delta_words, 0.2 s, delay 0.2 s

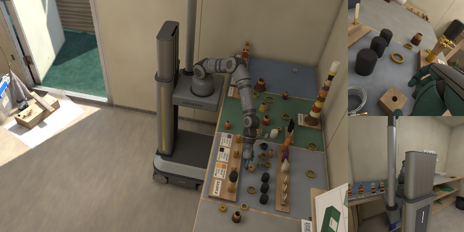R 384 1287 965, 24 96 -14, -50 0 -87, 29, tips 13 11 91, 13 68 92, 5 36 62. Base. Camera 1318, 0 70 71, 100 -1 0

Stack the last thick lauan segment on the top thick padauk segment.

R right 8 down 26 near 4 tipaway 0 close 9t501506500i501495500m500500500 B500500500
